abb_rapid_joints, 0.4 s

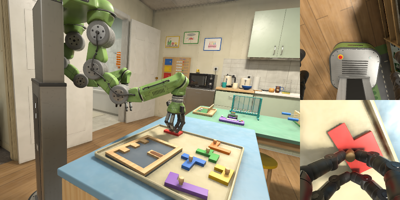R joints 43 -8 44 77 119 149 89, 374 -470 40, 0 0 -100, 97 -22 0, 9, tips 18 -12 146, 18 13 146, -18 5 145, -18 -5 145. L joints -26 -33 70 73 126 140 -119, 385 51 47, 0 0 -100, 0 -100 0, 126, tips 18 74 147, 18 -74 147, -18 -74 147, -18 74 147. Torso joints 662. Base. Camera -288 -1004 331, 65 74 -17, 75 -65 7
T_ROB_R: MoveAbsJ [42.8,-8.0,43.8,77.1,119.3,148.6,89.3], vmax, fine, tool0;
T_ROB_R: g_MoveTo 9.2;
T_ROB_R: Set_thumb [18.4,-11.9,146.1];
T_ROB_R: Set_index [18.4,13.4,146.2];
T_ROB_R: Set_middle [-18.4,5.4,145.3];
T_ROB_R: Set_ring [-18.4,-5.4,145.3];
T_ROB_L: MoveAbsJ [-25.7,-33.3,69.8,72.6,125.8,140.3,-118.5], vmax, fine, tool0;
T_ROB_L: g_MoveTo 126.1;
T_ROB_L: Set_thumb [18.4,74.0,146.6];
T_ROB_L: Set_index [18.4,-74.1,146.5];
T_ROB_L: Set_middle [-18.4,-74.1,146.5];
T_ROB_L: Set_ring [-18.4,74.1,146.5];
Set_torso [661.7];
Set_base [0.0,0.0,0.0];

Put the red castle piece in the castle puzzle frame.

T_ROB_R: MoveAbsJ [43.3,-11.0,53.4,73.5,112.5,156.5,82.1], vmax, fine, tool0;
T_ROB_R: g_MoveTo 0.0;
T_ROB_R: Set_thumb [18.4,-0.9,141.6];
T_ROB_R: Set_index [18.4,-3.3,138.7];
T_ROB_R: Set_middle [-18.4,-8.3,138.1];
T_ROB_R: Set_ring [-18.4,8.3,138.1];
